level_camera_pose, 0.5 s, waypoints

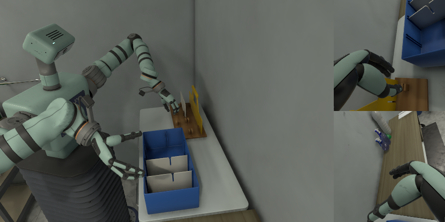R -91 348 401, 93 28 24, 7 49 -87, 81, tips 13 -10 103, 18 89 104, 3 90 105. L -16 545 920, 15 98 11, -76 4 65, 28, tips 13 -19 104, 18 -60 105, 4 -60 105. Base. Camera 715, -4 51 86, 100 7 0
R477587350593528524507549413081t500500500i500500500m500500500 L496636480515598511424504565028t500500500i500500500m500500500 B500500500

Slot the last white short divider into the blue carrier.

R477587350593528523507549413081 L505640529500600493402502519028
